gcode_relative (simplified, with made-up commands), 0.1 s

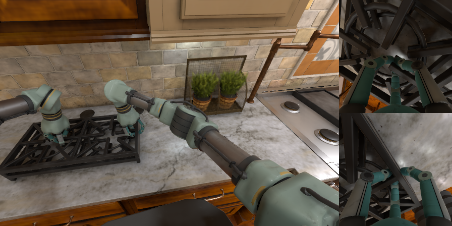R 578 30 68, -1 -13 -99, -91 -42 6, 11, tips 0 -14 145, 17 11 146, -6 2 145. L 614 357 66, 2 26 -97, 82 -56 -13, 2, tips 0 5 145, 10 -6 146, -8 -5 145. Base. Head -14 41. Camera 111 -18 584, 72 -19 -66, -25 -97 0

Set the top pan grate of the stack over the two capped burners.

T1 G91 G1 X0.0 Y0.0 Z0.0 A0.0 B0.0 C0.0 S0.0
T1 M100 (thumb) 0.0 2.1 -0.9
T1 M100 (index) -1.9 -1.0 -2.3
T1 M100 (middle) 2.5 -1.2 -2.4
T2 G91 G1 X0.1 Y0.4 Z-0.2 A0.0 B0.0 C0.0 S21.8
T2 M100 (thumb) 0.0 -1.6 -0.7
T2 M100 (index) -1.2 0.8 -0.8
T2 M100 (middle) 1.4 0.6 -0.8
